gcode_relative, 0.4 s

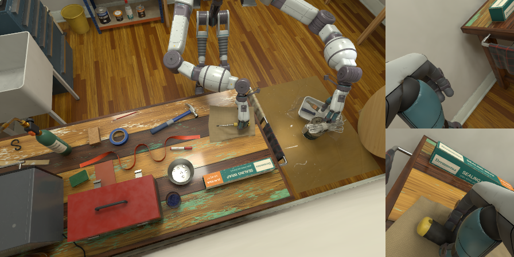R 850 69 29, 7 -1 -100, 99 -7 7, 24, tips 22 34 153, 29 80 155, 6 77 154. L 868 552 121, 2 -1 -100, -98 21 -2, 50, tips 21 -23 153, 30 -93 154, 6 -93 155. Base. Camera 1440 -279 1192, -44 3 -90, 7 100 0

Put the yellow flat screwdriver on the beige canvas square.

T1 G91 G1 X0.2 Y0.1 Z-0.4 A0.0 B0.0 C0.0 S27.1
T1 M100 (thumb) -2.8 -19.1 5.0
T1 M100 (index) 0.0 13.2 4.0
T1 M100 (middle) -0.1 6.0 2.0
